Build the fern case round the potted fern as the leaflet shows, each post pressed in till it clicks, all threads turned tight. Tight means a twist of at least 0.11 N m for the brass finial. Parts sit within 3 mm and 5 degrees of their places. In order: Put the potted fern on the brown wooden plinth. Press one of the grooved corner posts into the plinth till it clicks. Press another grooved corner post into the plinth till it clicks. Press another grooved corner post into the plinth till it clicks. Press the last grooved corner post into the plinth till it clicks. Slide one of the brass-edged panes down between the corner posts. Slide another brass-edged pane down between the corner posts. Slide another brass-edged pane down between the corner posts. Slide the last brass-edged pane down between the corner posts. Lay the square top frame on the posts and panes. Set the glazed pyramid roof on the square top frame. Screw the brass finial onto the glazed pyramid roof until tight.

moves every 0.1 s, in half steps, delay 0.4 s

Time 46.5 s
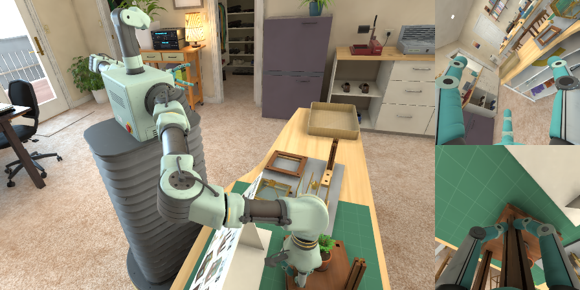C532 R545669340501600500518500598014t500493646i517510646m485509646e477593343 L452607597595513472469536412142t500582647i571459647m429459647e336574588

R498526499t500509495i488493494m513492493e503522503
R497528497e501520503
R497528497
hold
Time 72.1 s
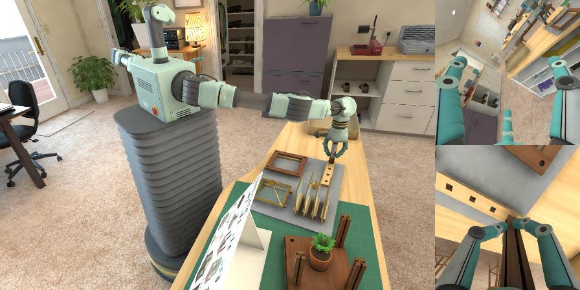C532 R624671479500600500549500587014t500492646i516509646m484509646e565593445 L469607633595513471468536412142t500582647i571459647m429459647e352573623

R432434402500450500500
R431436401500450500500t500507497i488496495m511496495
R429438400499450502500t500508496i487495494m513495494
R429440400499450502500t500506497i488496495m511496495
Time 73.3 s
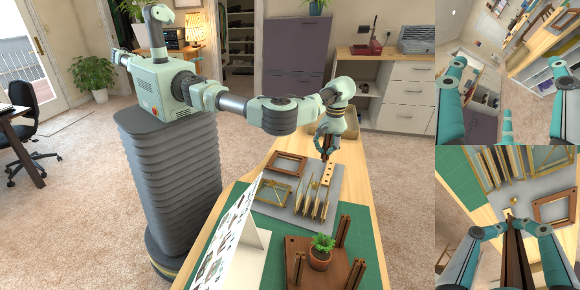C532 R597637439500600500477500597014t500492646i517509646m484509646e538580399 L469607633595513471468536412142t500582647i571459647m429459647e352573623

R420494389500448500500
R422498389500448500500e400494458
R422504389500448500500e400496464
R426524395499448502500e408500472
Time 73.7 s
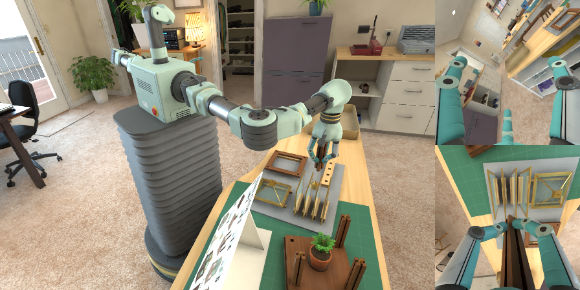C532 R585634421500600500450500587014t500492645i517509646m484509646e523583388 L468607632595513471468536412142t500582647i571459647m429459647e352574623

R431546401499450502500e412504478
R438572410500450500500e423514484
R443586419500450500500e430524488
R448598427498450499500
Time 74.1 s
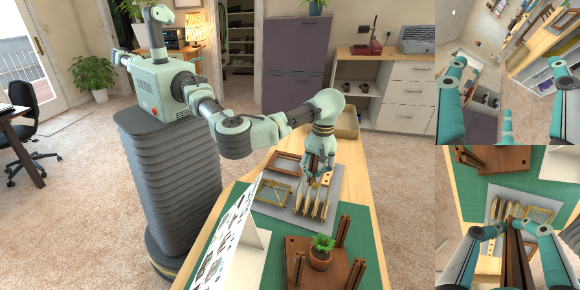C532 R572634403500600500427500569014t500492645i517509646m484509646e506583380 L468607632595513471468536412142t500582647i571459647m429459647e352574623

R452600435498450499500i487496494m512496494
R462592449500460500500t500507497i486495494m514495494
R472576462500470500500t500508496i485494493m515495493
R484550479
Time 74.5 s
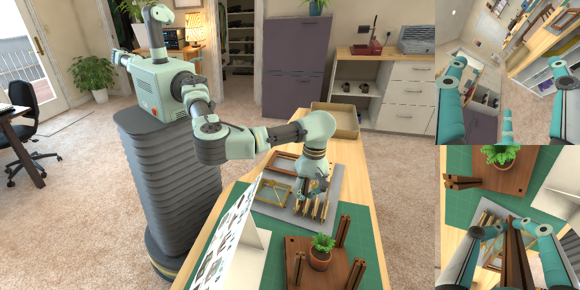C532 R562644387500600500411500546014t500492645i517509646m484509646e493584377 L469607633595513471468536412142t500582647i571459647m429459647e352574623

Rt500506497i487495494m513496494
Rt500504498i489496495m511497495
hold
hold
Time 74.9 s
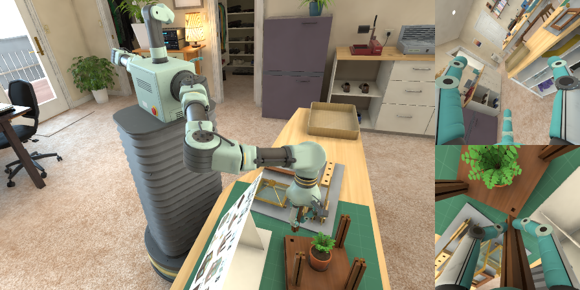C532 R555660378499600500403499523014t500492645i516509646m484509646e487589377 L468607632595513471468536412142t500582647i571459647m429459647e353573623

R498498499t500504498
R496502499501498498500
R495506496e491516501
R495510496501498498500e491516501
R497512497
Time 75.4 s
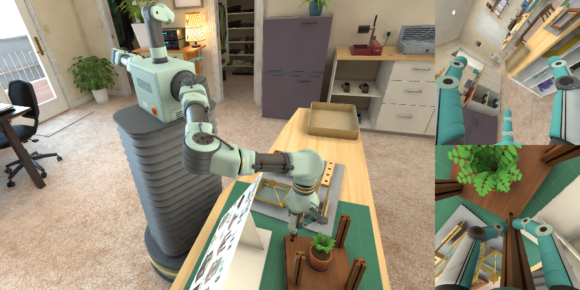C532 R554663377499600500402500520014t500492646i516509646m484509646e486590377 L469607632595513471468536412142t500582647i571459647m429459647e353573623

R498512499 L498498499
R498512499
R500512500
R498512499
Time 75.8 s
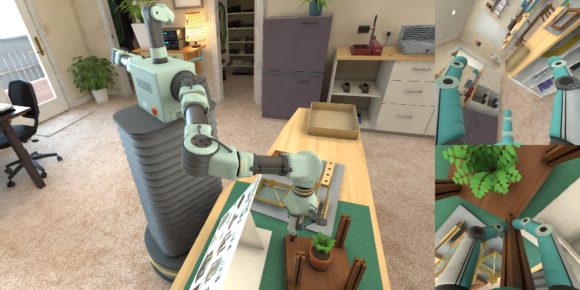C532 R554665377500600500402500519014t500492646i516509646m484509646e485591377 L468607632595513471468536412142t500582647i571459647m429459647e352574623

R500512500
R498512499
R498514499
R498514499
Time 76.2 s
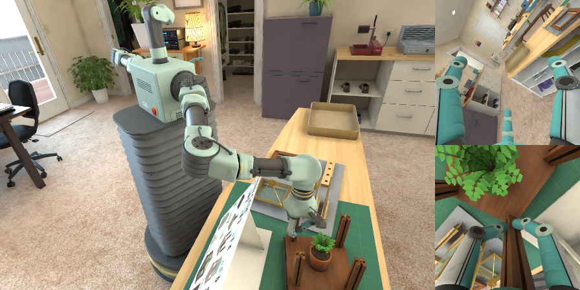C532 R554667376500600500402500518014t500492646i516509646m484509646e485593377 L469607633595513471468536412142t500582647i571459647m429459647e352574623

R498512499
R498514499i487496495m512496495
R498518499t500505498i486496494m513495494
R499522497t500506497i485495493m515495493
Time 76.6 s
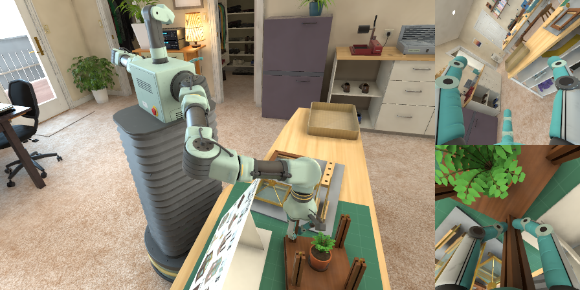C532 R554670377500600500402500518014t500492646i516509646m484509646e486594377 L469607633595513471468536412142t500582647i571459647m429459647e352574623

R499526497t500507496i484495492
R499528497t500508496i486492493m513493494
Rt500508496
hold
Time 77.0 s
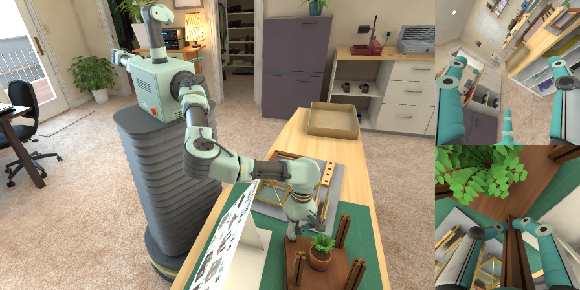C532 R554670377501600500402501519014t500493646i517509646m484509646e486594377 L468607633595513471468536412142t500582647i571459647m429459647e352574623

hold
R497520497t500505497i491495496m508496496
R497514497t500501500i498499500m501499500
R497506497t500499500i501501500m499501500
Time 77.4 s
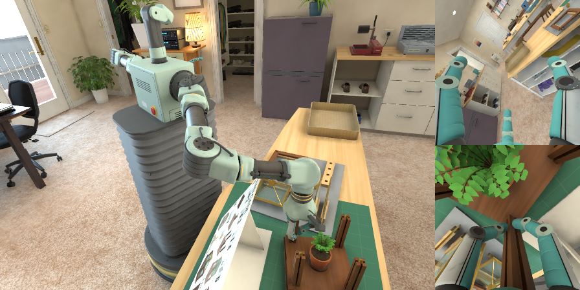C532 R554670377501600500402501519013t500493645i517509646m484509646e487594377 L468607633595513471468536412142t500582647i571459647m429459647e353574623

R497500497t500497500i502501500m498501500
R497496497t500496500i503502500m497502500
R498488499t500491500i505503500m495503500
R498466499t500483501i509506500m490506500e494490498
R498438499t500485501i506504500m492505501e491478496
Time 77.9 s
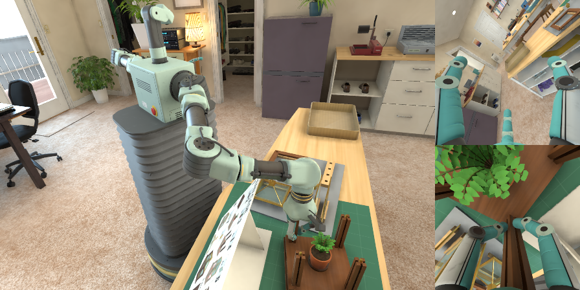C532 R554670377500600500402500518016t500492646i518509647m483510646e486594377 L468607633595513471468536412142t500582647i571459647m429459647e352574623

R498402499i502502500m497502501
R497376501t500496500i499500500m501500500
R503362508499502497500
R514364518496504494500e501440496
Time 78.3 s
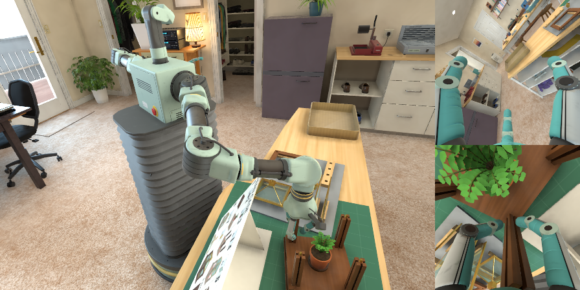C532 R554667377500600500402500519034t500479646i524513647m476513646e486593377 L469607632595513471468536412142t500582647i571459647m429459647e352574623

R538398542489510485500
R560438563479516475500
R577480580476522467500
R584502588480524467500e555534508
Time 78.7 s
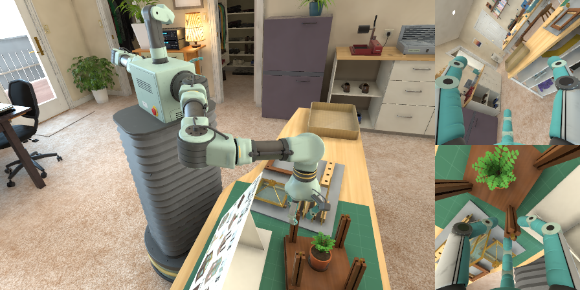C532 R554648377501600499402501519040t500473646i525514647m475515646e484584376 L468607633595513471468536412142t500582647i571459647m429459647e352574623

R588514589496524481500e584534515
R593518589513524501500
R592522586523524517500
R588524583526522527500
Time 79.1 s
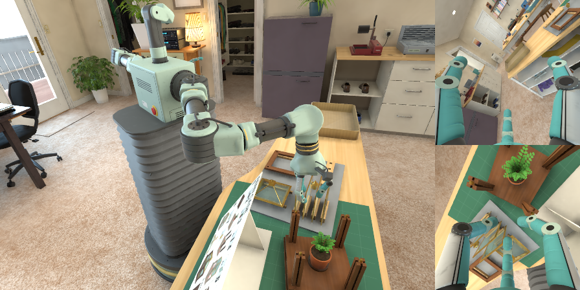C532 R564638387514598488405517527040t500472646i525514647m475514646e487581376 L468607633595513471468536412142t500582647i571459647m429459647e353573624

R576528571522518526500
R558528556516514521500
R534520534
R515510516
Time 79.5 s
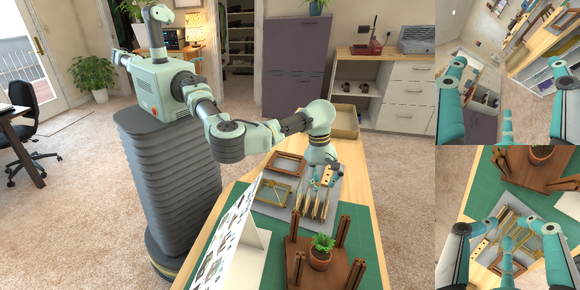C532 R579642401512599491410515541040t500472646i525514647m475514646e504585380 L469607633595513471468536412142t500582647i571459647m429459647e352574623

R502502505502502501500
hold
hold
hold
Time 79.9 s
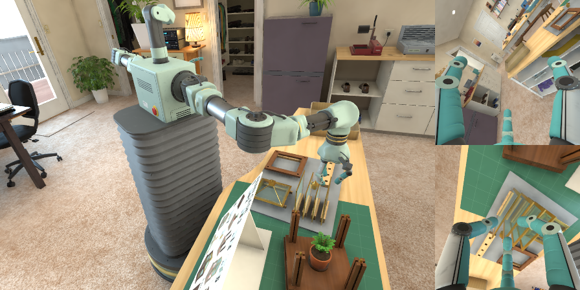C532 R588646411500600499412501548040t500472646i525514647m475514646e521583387 L469607633595513471468536412142t500582647i571459647m429459647e352574623

R503514499t500505500i496498500m504498500
R503532497
R503546497i496498500e509510505
R501550496t500504500i496498500m504498500e507510505
R499544497i496498500m503498500e507510505
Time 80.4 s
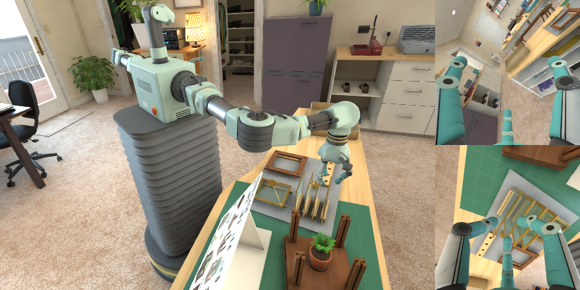C532 R589647411500600500413500549040t500472646i525514647m475514646e522583388 L469607632595513471468536412142t500582647i571459647m429459647e352574623

R498534499m503498500
R498520499t500503499i496498498m504498499
Rt500501500i499499500m502499500
Rt500503499i496498499m503498499
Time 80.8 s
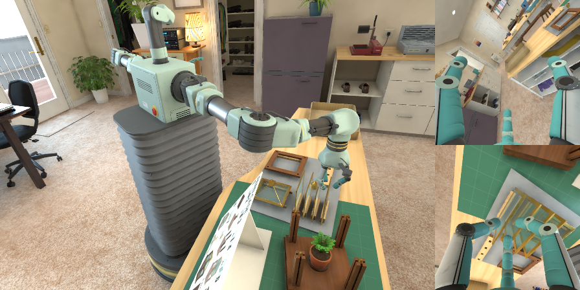C532 R589653411500600500413500548031t500478646i520512647m479512646e523584388 L469607633595513471468536412142t500582647i571459647m429459647e352574623

Rt500506498i492495497m507496497
Rt500499501i501501501m499500501
Rt500497501
Rt500502502i499500502m500499502
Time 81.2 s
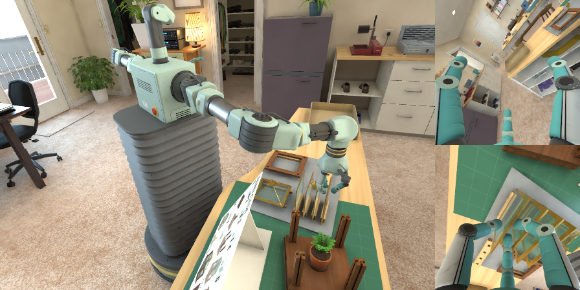C532 R589658411500600500413500548022t500481646i517510646m483510646e524585389 L469607632595513471468536412142t500582647i571459647m429459647e352574623

Ri497498501m503498501
Rt500505500i496497500m504498500
Rt500506500i495497500m505497500
Rt500506500i495497500m505497500
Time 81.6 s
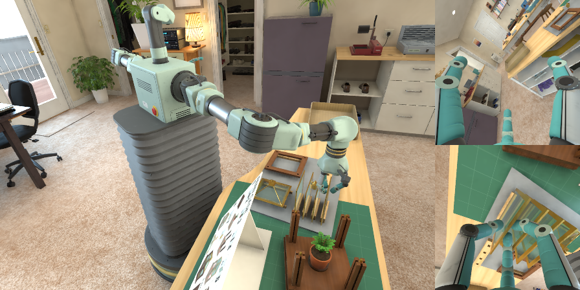C532 R589658410500600500413500548019t500482646i515509646m485509646e524585389 L469607633595513471468536412142t500582647i571459647m429459647e352574623

Rt500505500i495497500m505497500
Rt500500499i495497499
Rt500500499i494496499m500500499
Rt500508497i493495496m507496496
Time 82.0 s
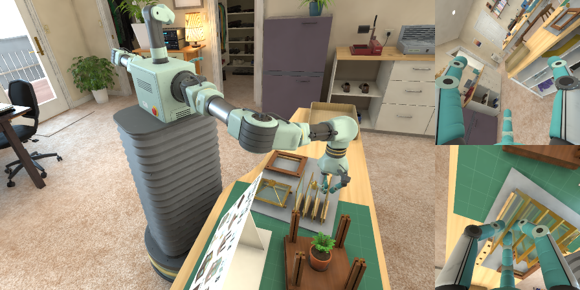C532 R589658410500600500413500548011t500487647i512507647m487507647e524585389 L469607633595513471468536412142t500582647i571459647m429459647e352574623

Rt500513495i488493492m513492492
Rt500516492i485490488m517490489
Ri485489488m515490490
hold
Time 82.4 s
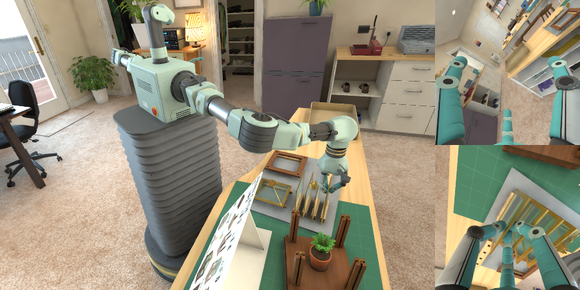C532 R589658410500600500413500548005t500488647i507505648m491505647e524585389 L469607633595513471468536412142t500582647i571459647m429459647e352574623

hold
R497480501
R497458501
R497424501
R498394499
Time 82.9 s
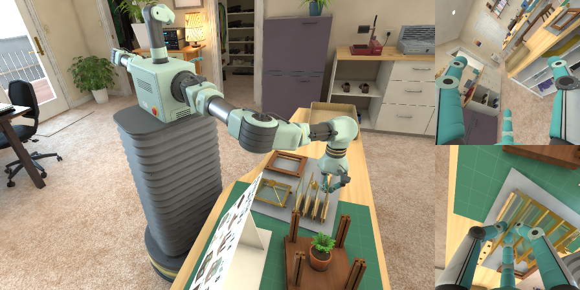C532 R589658410500600500413500548000t500491647i505505646m494505646e524585389 L469607632595513471468536412142t500582647i571459647m429459647e352574623

R496370499
R497358497t500514492i487489489e504484501
R492360488500506500500
R488368476500512500500
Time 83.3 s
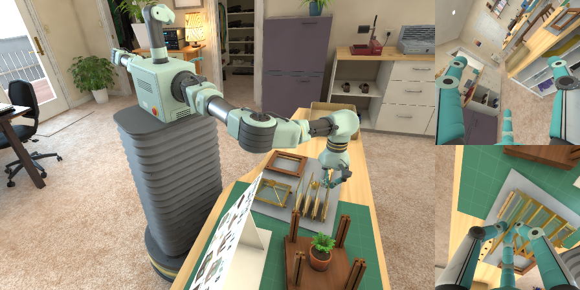C532 R589651411501600500413501548000t500491647i505505646m494505646e523584388 L469607632595513471468536412142t500582647i571459647m429459647e352574623

R478392455500526500500
R470414437500538500500e476468489
R464438420500546500500e462466481
R461452410498550499500e450458479
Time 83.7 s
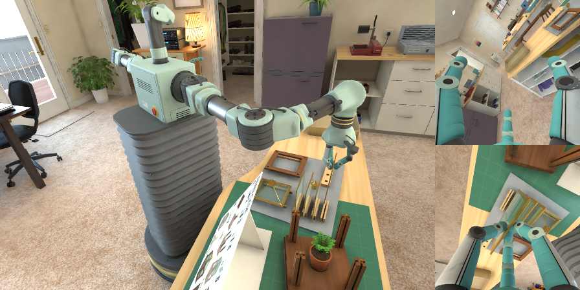C532 R589629409501600500413501550000t500491647i506505646m494505646e523581388 L469607633595513471468536412142t500582647i571459647m429459647e352574623

R461464406499550497500e450460479
R460472403499550497500e449468481
R460480403499550497500e449478483
R458488401499550497500e453488484
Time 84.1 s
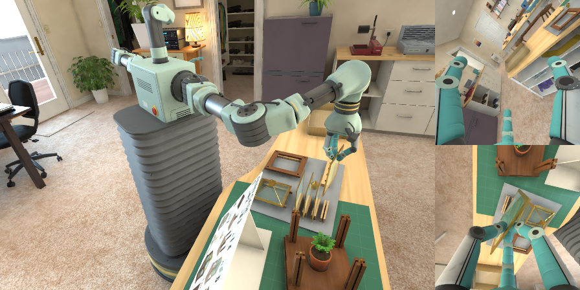C532 R585615399501600500425501566000t500491647i506505646m494505646e519577386 L469607632595513471468536412142t500582647i571459647m429459647e352573623

R457492400499550497500
R457494398499550497500
R457496400501550498500
R457496400501550498500t501515492i487489491
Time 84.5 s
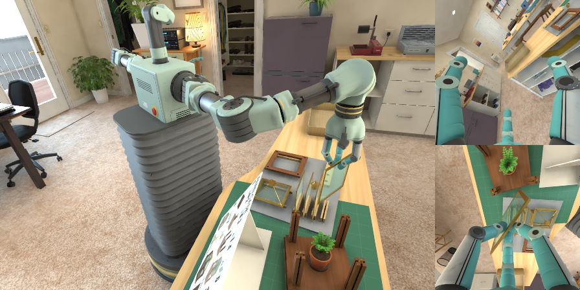C532 R579611383502600499447502585000t500491647i506505646m494505646e511571383 L469607632595513471468536412142t500582647i571459647m429459647e352574623

R458496401501552496500
R458496401500552496500
R458500401500550496500
R459506405499548497500
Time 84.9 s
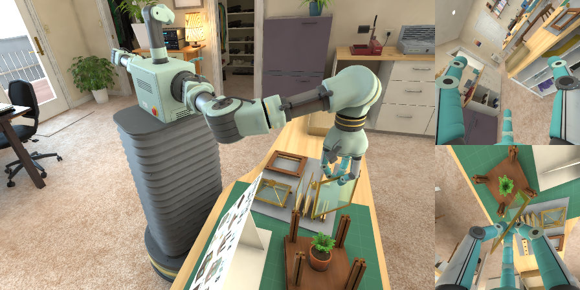C532 R572611367503600498473502596000t500491647i506505646m494505646e504570381 L469607632595513471468536412142t500582647i571459647m429459647e352574623

R463514417501540498500
R472520434501528498500
R481516459500516500500
R491508479498508499500
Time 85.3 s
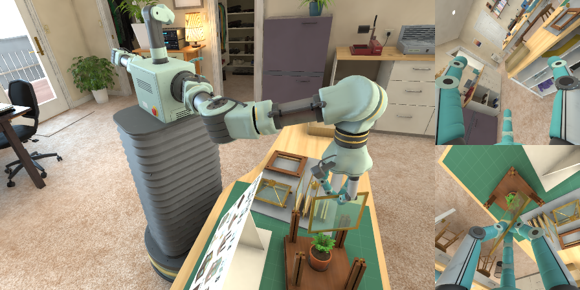C532 R566611351505600498502502600000t500491647i506505646m494505646e501570380 L469607632595513471468536412142t500582647i571459647m429459647e352574623

hold
hold
hold
hold
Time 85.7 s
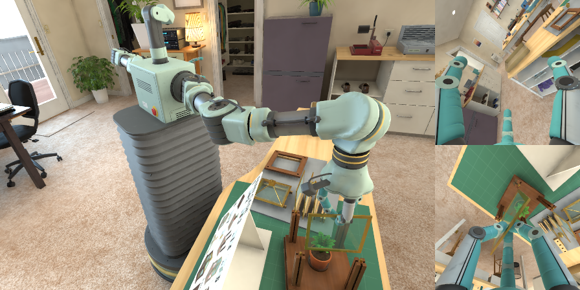C532 R562614340505600498518501598000t500491647i506505646m494505646e502570380 L469607632595513471468536412142t500582647i571459647m429459647e352574623

hold
R496500500
R495504502498502499500t501515491i488488490m513490491
R495508502
R495510502
R497512501
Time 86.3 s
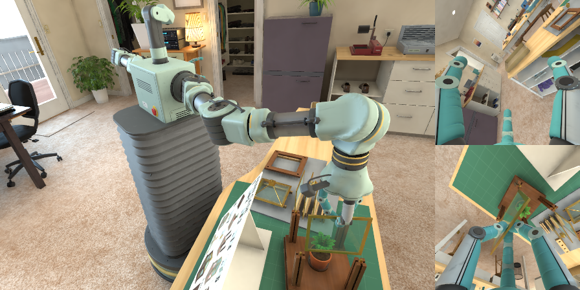C532 R562614340505600497519502598000t500491647i506505646m494505646e502571380 L469607632595513471468536412142t500582647i571459647m429459647e352574623

R497510501
R497510501
R497510501
R496510500t501515491i488489491
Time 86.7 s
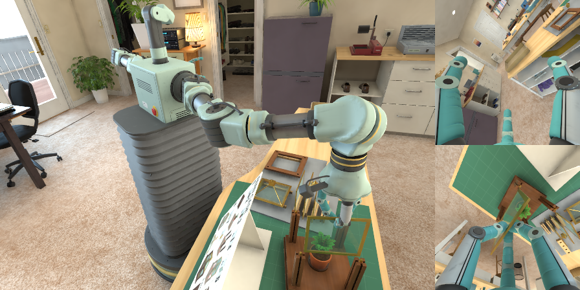C532 R561616340505600496520503598000t500491647i506505646m494505646e501572379 L469607632595513471468536412142t500582647i571459647m429459647e352574623

R494510500t501516491
R492506499t501516491m512491491
R494506500t501516491
R497506501t501516491
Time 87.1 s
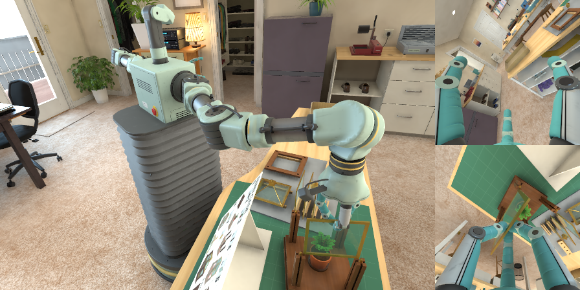C532 R561618340505600496520503598000t500491647i506505646m494505646e500574379 L469607632595513471468536412142t500582647i571459647m429459647e352574623

R502508501499500502500t501516491i489489491m512491492
R506510500500500504500t501516491
R509510499502500507500t501516491
R509510499502500507500t501516491i488488491
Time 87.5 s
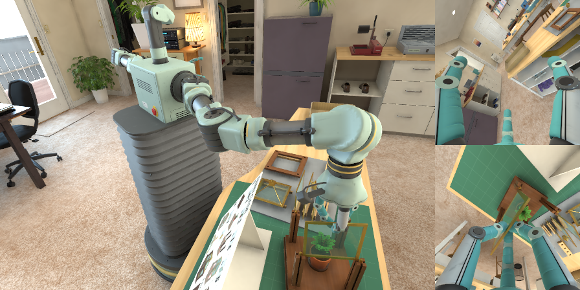C532 R560620340505600496520503598000t500491647i506505646m494505646e499575379 L469607632595513471468536412142t500582647i571459647m429459647e352574623

R507506498t501516491
R503502499t501516491
R498498499499500502500t501516491i488489491
Rt501516491
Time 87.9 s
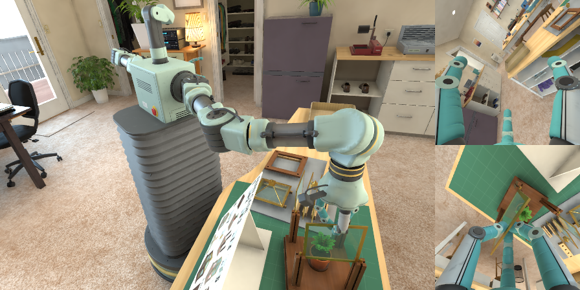C532 R561622340503600496520503598000t500491647i506505646m494505646e501575379 L469607632595513471468536412142t500582647i571459647m429459647e352574623

Rt502516491
Rt502516491i488488491
Rt502516491
Rt502516490m511491492
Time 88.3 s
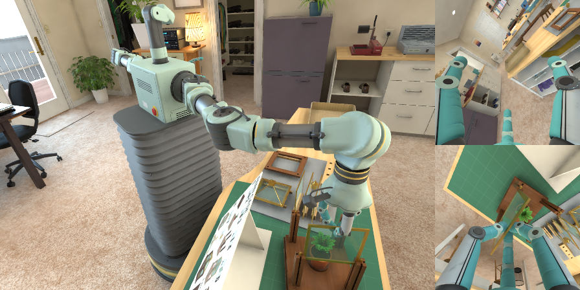C532 R562623340501600496520503598000t500491647i506505646m494505646e504575380 L469607632595513471468536412142t500582647i571459647m429459647e352574623

R498510499t502516490
R498530499t502516490
R498556499t502516491
R498576499t502516491
R498590499t502516491i489489492
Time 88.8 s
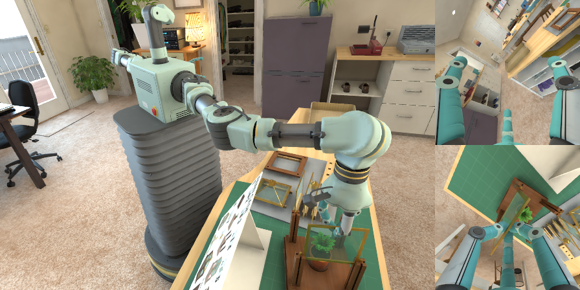C532 R562623340500600496519504598000t500492646i506505646m494505646e504575380 L469607632595513471468536412142t500582647i571459647m429459647e352574623

R498596499t502516491e497562501
R497592501t502516490i488489491
R497580501t502516491i488488491m511491493
R497560501t502516491
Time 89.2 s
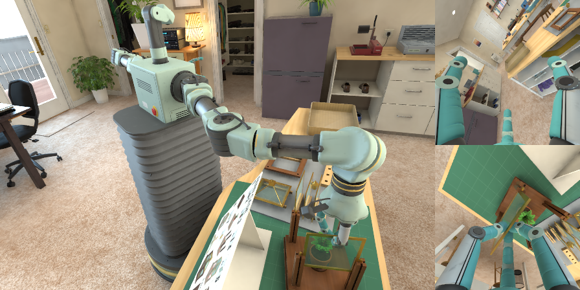C532 R562632340500600496519504598000t500492646i506505646m494505646e504579380 L469607632595513471468536412142t500582647i571459647m429459647e352574623

R497540501t502516491
R497522501t502516491
Rt502516491
Rt502516491
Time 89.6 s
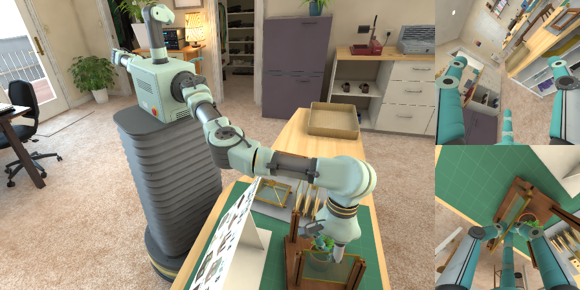C532 R562647340500600496519504598000t500492646i506505646m494505646e503588380 L469607632595513471468536412142t500582647i571459647m429459647e352574623

Rt502516490
Rt502516490
Rt502516490
Rt501512494i492492494m508494495
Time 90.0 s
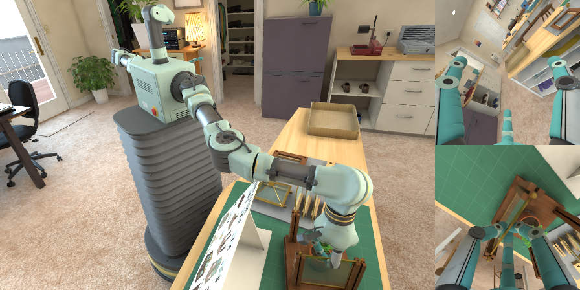C532 R562652340500600496519504598000t500491647i506505646m494505646e503591380 L469607632595513471468536412142t500582647i571459647m429459647e352574623

Rt500503499i498498499m502498499
Rt500499500i501500500m499500500
R498500499t500498500i502501500m498501500
Rt500497500i503502500m497502500
Rt500496499i505503500m496502500
Rt500491499i510505500m490505500
Ri508504500m492503500
Rt500495500i506502500
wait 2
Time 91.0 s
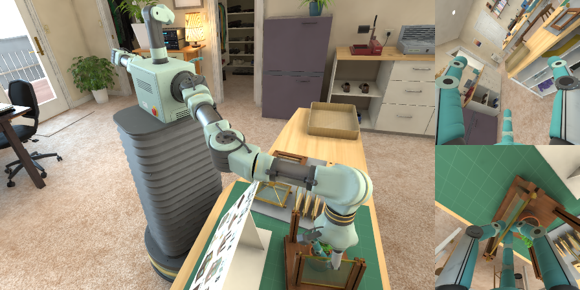C532 R562652340500600496519504598008t500487647i509507646m491507646e503592380 L469607632595513471468536412142t500582647i571459647m429459647e352574623

R498496499
R497490501
R499468504
R500446511499498497500
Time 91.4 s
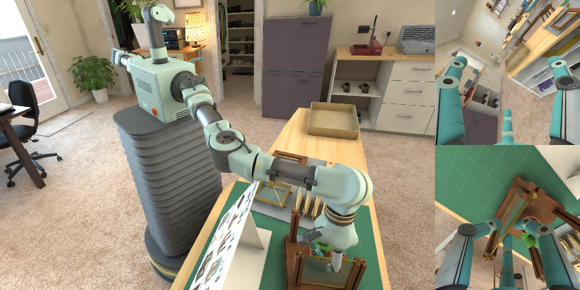C532 R562652340500600496519504598024t500480646i517510646m483510646e503592380 L469607632595513471468536412142t500582647i571459647m429459647e352574623

R503432525493490495500
R507434543488480491500e454486487
R511452562481470488500e443506487
R514472571478466485500e438516489
R515488578476462484500e442510491
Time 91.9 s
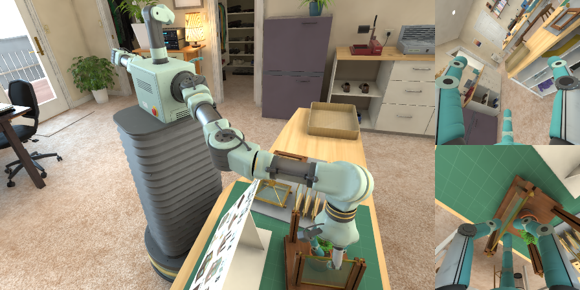C532 R563648341501600496519504598024t500480646i517510646m483510646e502589380 L469607632595513471468536412142t500582647i571459647m429459647e352574623

R516498581476462484500e453506493
R518502584475460486500e461508496
R518504584475460486500e471510498
R518504584475460486500e475498497
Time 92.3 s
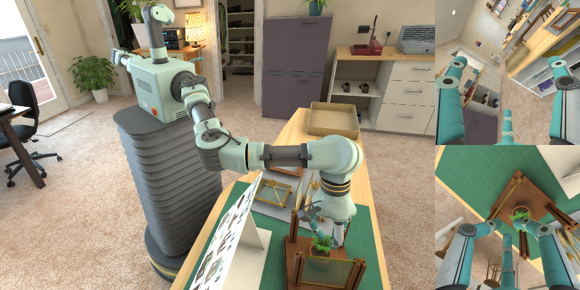C532 R565640349507599488506512599024t500480646i517510646m483510646e494589378 L469607632595513471468536412142t500582647i571459647m429459647e352574623

R518504584475460486500e482492497
R518504584480460490500
R519504584486460497500
R521504581496460509500
